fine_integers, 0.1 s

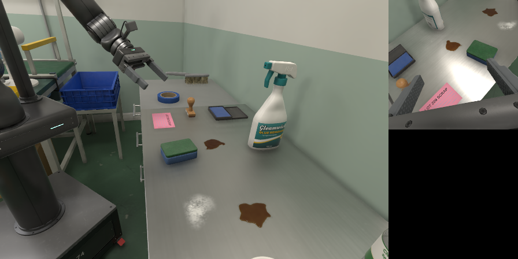R 488 290 180, 81 10 -58, 16 -99 5, 110. Camera 900 -180 359, -42 76 -50, 86 51 5
48789,28978,17958,-27523,-2564,-14233,11000

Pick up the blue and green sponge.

53437,28432,16801,-27922,-4925,-13303,11000
